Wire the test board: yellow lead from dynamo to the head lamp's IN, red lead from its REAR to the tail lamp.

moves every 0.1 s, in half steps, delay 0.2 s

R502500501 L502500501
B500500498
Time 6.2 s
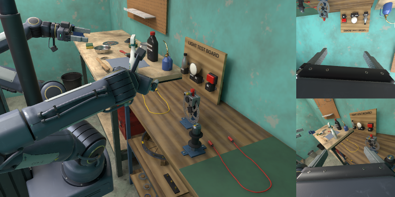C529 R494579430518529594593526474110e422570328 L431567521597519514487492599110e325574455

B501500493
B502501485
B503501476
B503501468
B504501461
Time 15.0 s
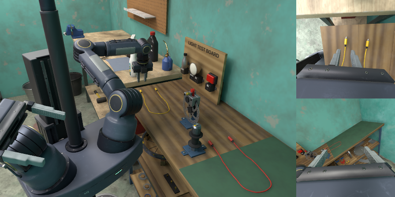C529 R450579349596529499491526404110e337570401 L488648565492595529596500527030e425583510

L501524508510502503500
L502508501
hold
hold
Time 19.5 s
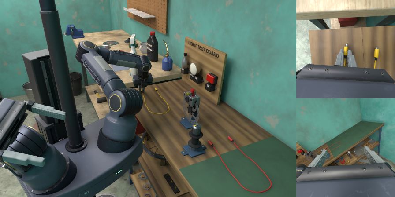C529 R451579349596529499491526404110e337570401 L489663567491592538597500524011e428585514

L555438527500550500500e511502509
L566454533500554500500e516514521
L571466537500556500500e524520530
L571472537500556500500e526526534
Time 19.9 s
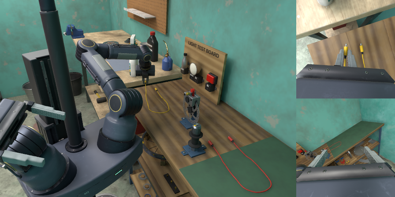C529 R450579349596529499491526404110e337570401 L499650573504592538600500491011e429583514

L570476534500556500500e531528535
L572480533502556501500e537532538
L570486531502556501500
L569490533500556500500
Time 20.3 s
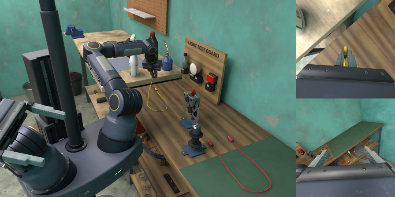C529 R451579349596529499491526404110e337570401 L514645580518592533588500453011e436589521

L569494533500556500500
L572498533502554501500
L576502533502552501500
L579506533500548500500
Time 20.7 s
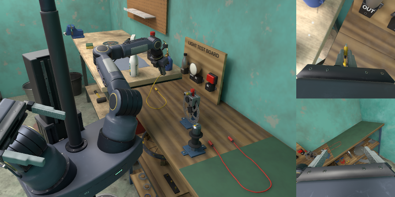C529 R451579349596529499491526404110e337570401 L528644587529593524563500423011e447596529

L564508526501534498500
L547506518503520500500
L524502509
hold
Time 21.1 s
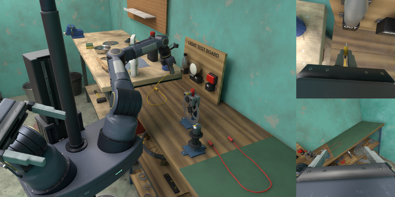C529 R451579349596529499491526404110e337570401 L541645593534593515542500409011e461601535

hold
L500498497500500500500
L500498497
L503498497
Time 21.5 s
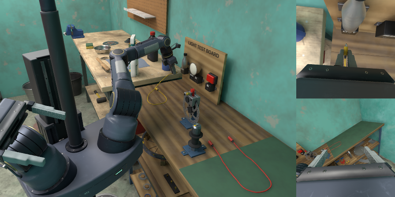C529 R451579349596529499491526404110e337570401 L542645594534593516541500409011e462601535

L513496500
L526496503500502500500
L532496505499502502500
L531496507
L526496506
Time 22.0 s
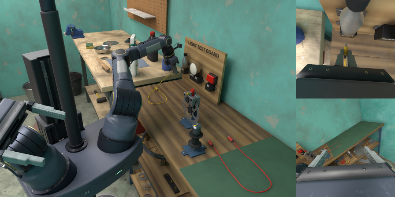C529 R451579349596529499491526404110e337570401 L545645595534593515540500408011e465601536

L520498504
L516498505
L517498504
L521498506
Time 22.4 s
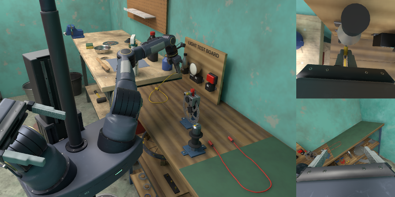C529 R451579349596529499491526404110e337570401 L550645596533593514540500408011e473601537

L522498508
L521498506
hold
hold
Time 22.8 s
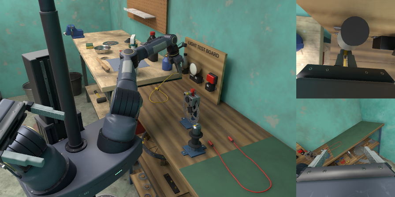C529 R450579348596529499491526404110e337570401 L552645597532594513540499408011e476601537

L504498498e487512503
L497498495e476510501
L494498495e482502500
hold
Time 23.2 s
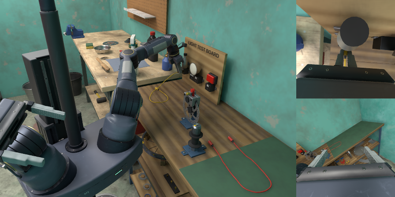C529 R451579349596529499491526404110e337570401 L552645597533593514540500408011e475602537

hold
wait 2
L500496497500500500500
hold
hold
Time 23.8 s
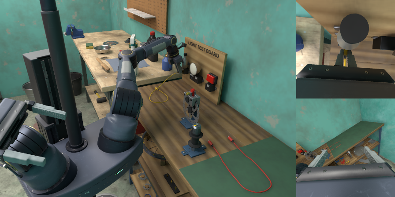C529 R451579349596529499491526404110e337570401 L552645597534593515540500408011e473602537

hold
L500498497
hold
hold
hold
L500498497500500500519
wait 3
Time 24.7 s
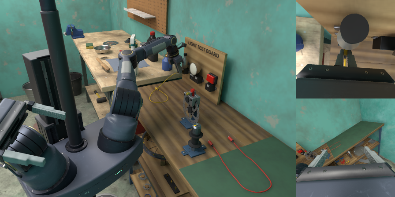C529 R451579349596529499491526404110e337570401 L552645597534593515540500408011e474603537

hold
hold
L498494496
L492478494500496500500
L482460490500488500500
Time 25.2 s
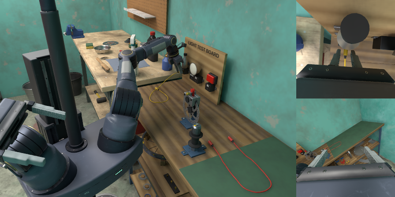C529 R451579349596529499491526404110e337570401 L551645597534593515540500408030e473602537

L473454486501472498500
L465460482503458497500
L464472478503448497500
L465484477503446497500
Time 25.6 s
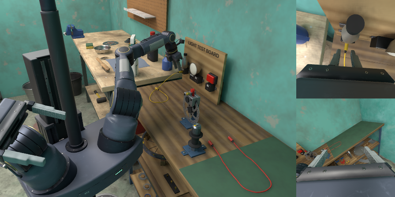C529 R451579349596529499491526404110e337570401 L547638595533592520552500415030e470598536

L465492477503446497500e465464482
L464494478503444497500e471466482
L464498478501444498500e477468481
L465502477503446500500
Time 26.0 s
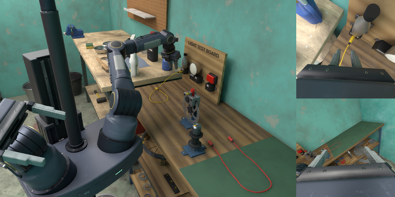C529 R451579349596529499491526404110e337570401 L539635590523591534583500445030e459588531

L463506475503446500500
L463508475504444498500
L462514474504444498500
L462518474504444501500e504476488
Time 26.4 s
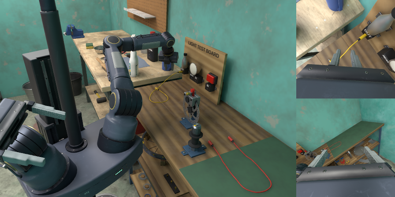C529 R451579349596529499491526404110e337570401 L532636586511590542597500476030e457582528

L462524474504444501500
L462528474503446500500
L460532473502446501500
L462536474503444503500
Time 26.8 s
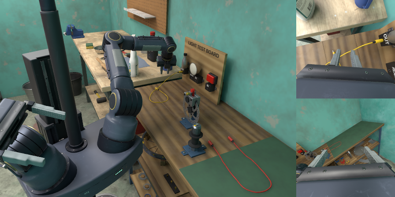C529 R451579349596529499491526404110e337570401 L524641582493589545599500515030e457577525

L468544476503448503500
L471550482503452503500e520516514
L479548488502464501500e515524517
L488538496502478501500
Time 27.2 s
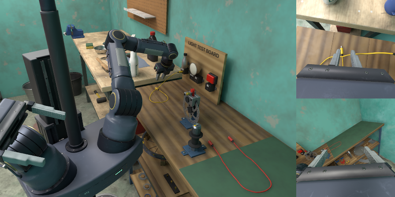C529 R451579349596529499491526404110e337570401 L517649577475588541586500551030e461575525

L494522498502490501500
hold
hold
hold
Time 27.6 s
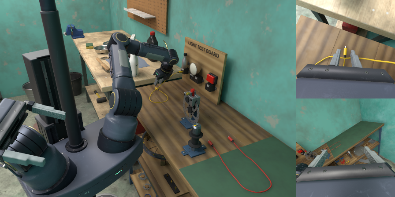C529 R451579349596529499491526404110e337570401 L514656576469587538578500563030e464579528

hold
hold
hold
L498496499
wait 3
L505484494
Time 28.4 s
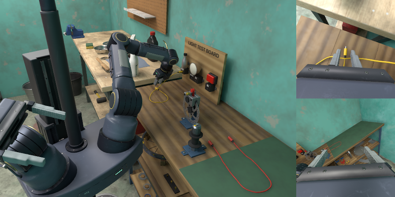C529 R451579349596529499491526404110e337570401 L514656576469587538578500562030e464579527

L512472489500498500500
L521474474
L530490460
L533514460
L524536471
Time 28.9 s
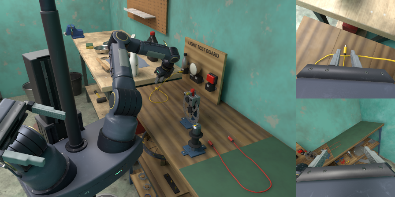C529 R451579349596529499491526404110e337570401 L517652573469587538578500563030e466576526

L513554484e509532518
L498556499
L486544514
L476524527
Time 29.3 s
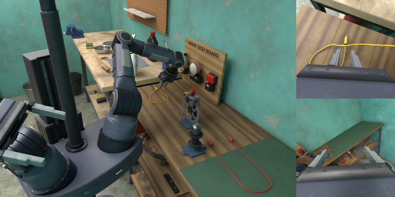C529 R451579349596529499491526404110e337570401 L521658568469587538578500563030e469579528

L473512533
L476506529
L482502522
L486500514
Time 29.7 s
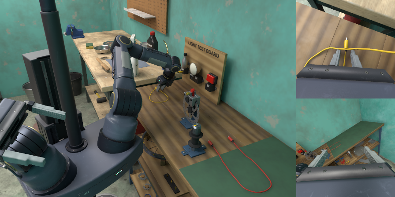C529 R451579349596529499491526404110e337570401 L517665574469587538578501563030e466583530

hold
hold
hold
L501498498500500500470
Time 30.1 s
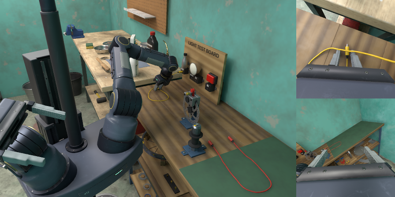C529 R451579349596529499491526404110e337570401 L514665577469587538578500563030e465584530

hold
hold
hold
hold
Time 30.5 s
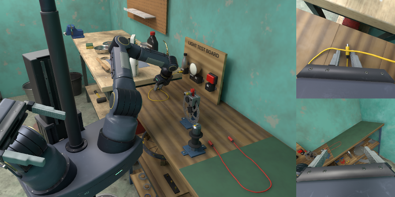C529 R451579349596529499491526404110e337570401 L514665577469587538578500563016e465584530

hold
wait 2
L512496482501502498500
L529492464501506498500
L549482447500516500500e518486497
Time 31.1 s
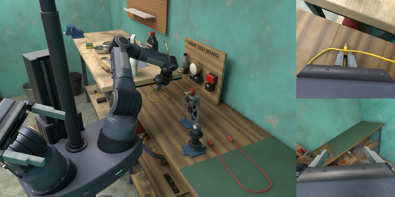C529 R451579349596529499491526404110e337570401 L514665576469587538578500563011e465583530

L561474438499528502500e518482494
L556466450500542500500e505480491
L547464471498552499500
L539462488498556499500
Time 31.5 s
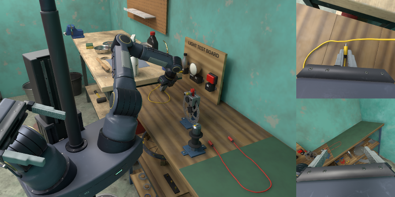C529 R451579349596529499491526404110e337570401 L523662567473587541584500554011e468581529

L537464489498558499500
L536466491500558500500
L536468491500558500500
L536468491500558500500e465506495
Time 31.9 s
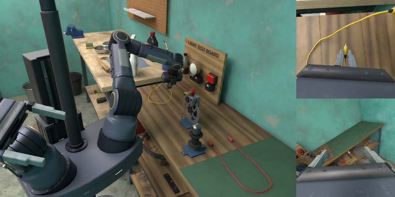C529 R451579349596529499491526404110e337570401 L532655563491588547598500518011e464577526

L534472489498556499500
L534476487498558499500
L534478487500558500500
L535482485500558500500
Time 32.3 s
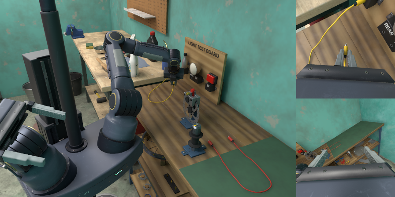C529 R451579349596529499491526404110e337570401 L539649561511588546597500477011e458577525

L537484486500558500500e481534513
L539486488500560500500e486542517
L541490487500558500500e498542519
L548494492500556500500e511544522
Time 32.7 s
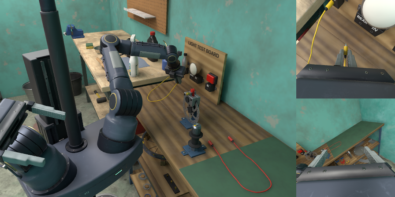C529 R451579349596529499491526404110e337570401 L546645559529588538580500440011e453581526

L554496497500552500500e527542524
L550502505500538500500e534536522
L543504507502526501500e535526518
L523504506502512501500
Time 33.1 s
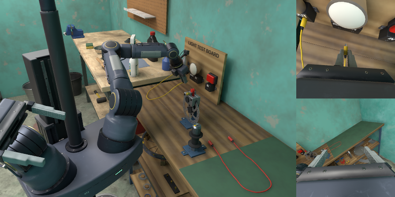C529 R451579349596529499491526404110e337570401 L557644558542588522547499412011e457592532

L509500502
hold
hold
L509498502
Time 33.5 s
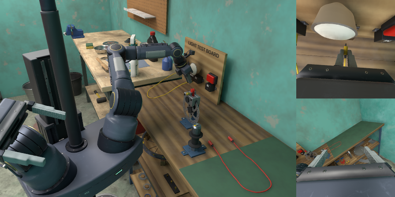C529 R451579349596529499491526404110e337570401 L561645559543588519540500408011e460594533

L518498507
L522498508
L521498506
L516498505
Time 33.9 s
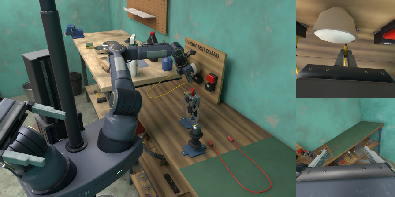C529 R451579349596529499491526404110e337570401 L564645560543588519540500409011e463594534

L516498505
L519498508
L522498508
hold
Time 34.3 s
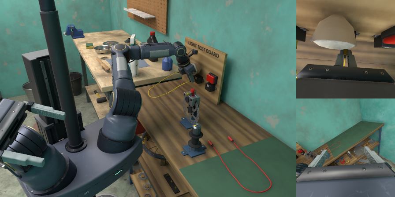C529 R450579348596529499491526404110e337570401 L566645561542589518540500408011e466594534

hold
hold
L503498500
L495498496
hold
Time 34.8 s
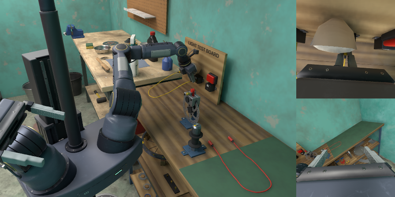C529 R450579348596529499491526404110e337570401 L567645562541589518540500409011e467594534

L497498495
L497498495
hold
hold
L500498497500500500500
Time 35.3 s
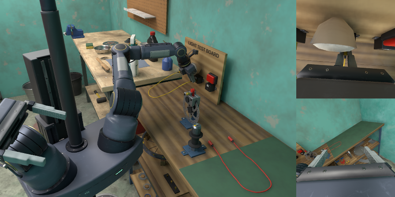C529 R451579349596529499491526404110e337570401 L567645562543588519541500409011e465594534

hold
hold
hold
L498498496500500500519
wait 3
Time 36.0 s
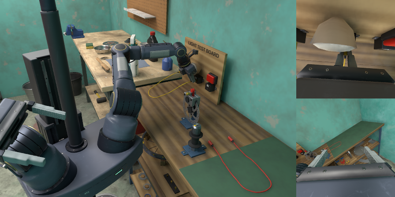C529 R451579349596529499491526404110e337570401 L567645562543588519541500409011e465594534

hold
hold
L497492497
L489474494499496502500
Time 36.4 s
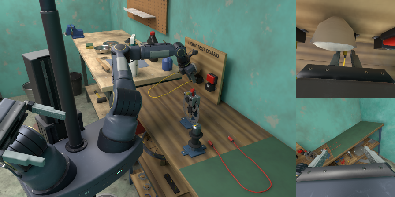C529 R451579349596529499491526404110e337570401 L567645561543588519541500409030e465594534

L482456480502490501500
L487442456502480501500
L494438431502472501500
L505442411502468501500e517426467
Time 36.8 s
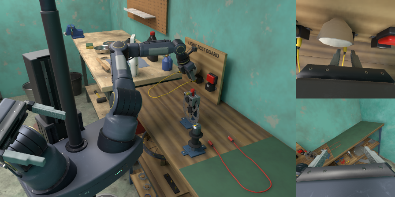C529 R451579349596529499491526404110e337570401 L564637558541588523547500412030e463587531

L511448401502466501500
L514450398502466501500
L514452400502466501500
L514452398500464500500e549428450
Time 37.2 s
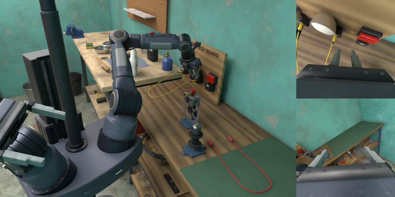C529 R451579349596529499491526404110e337570401 L566626539534588533566502425030e468571523

L513454395500464500500e554434446
L513462395502464501500e558438439
L513470392502464501500e565438427
L513478392502462501500e567442418
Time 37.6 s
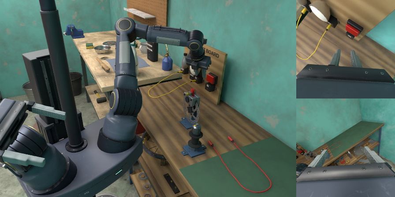C529 R451579349596529499491526404110e337569401 L568618521526588540581503442030e476560515

L513488392500462503500e568444403
L514498388500460503500e570442379
L514508390502462501500
L514516390500462500500e554450314
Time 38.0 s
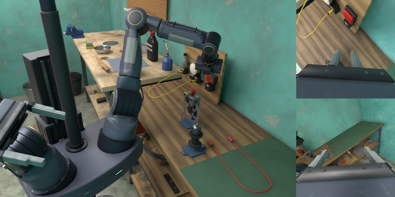C529 R451579348596529499491526404110e337570401 L571615496511588547595505469030e493544492

L512526396500464500500e551476317
L512540399499464502500e558502341
L515548399500466503500
L514556400499466502500
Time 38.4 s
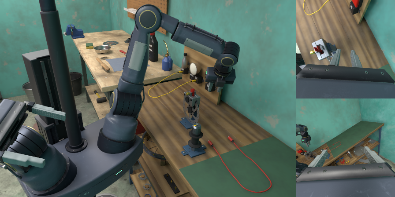C529 R451579348596529499491526404110e337570401 L574619477499587549600505492030e501538463

L514560403499466502500
L513562405499466502500
L512562406499466502500
L513562405499466502500
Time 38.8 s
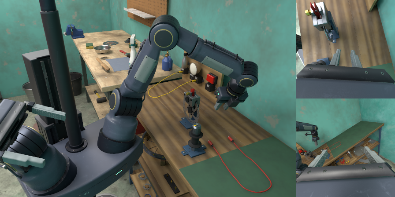C529 R451579348596529499491526404110e337570401 L578632454484587547598507520030e517547432

L508564414499466502500
L495574439499466502500
L482576468499470502500
L477560497498478499500
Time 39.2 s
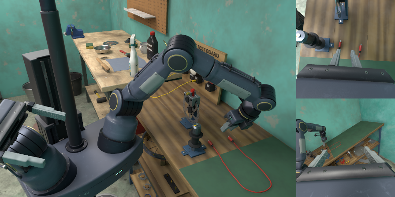C529 R451579348596529499491526404110e337570401 L579646436472587542590508543030e526559419

L481536510498486499500
L487514513
L495504506
hold
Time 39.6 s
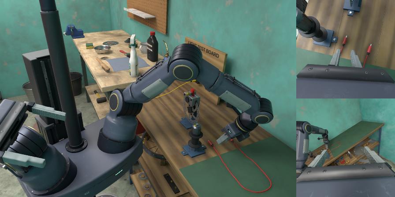C529 R451579348596529499491526404110e337570401 L575655437467587538584509554030e529562417

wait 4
L499500504
hold
hold
hold
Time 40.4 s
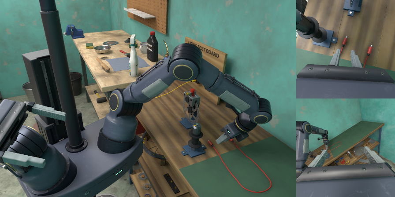C529 R451579348596529499491526404110e337570401 L575655437467587538584509553030e529562418

L491508508500500500496
L482518516
L477526522500498500500
L477528525
L479526522500498500500
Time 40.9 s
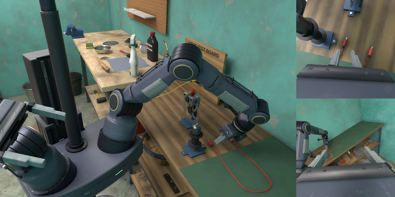C529 R451579348596529499491526404110e337570401 L574657438467587538584509553030e529562418

L482520519
L486516514
L489514514
hold
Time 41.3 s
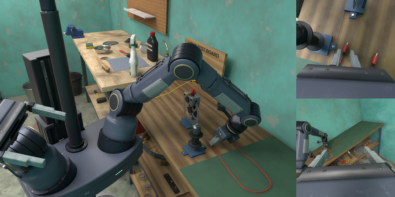C529 R451579348596529499491526404110e337570401 L569663443467587537584509554026e529562418

hold
hold
L499500502500500500474
hold
hold
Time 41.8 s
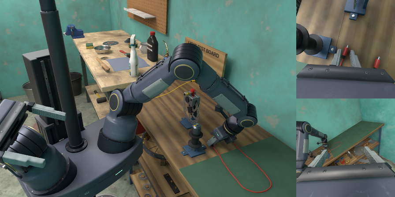C529 R451579348596529499491526404110e337570401 L568665444467587537584509554026e529562418

hold
hold
hold
hold
hold
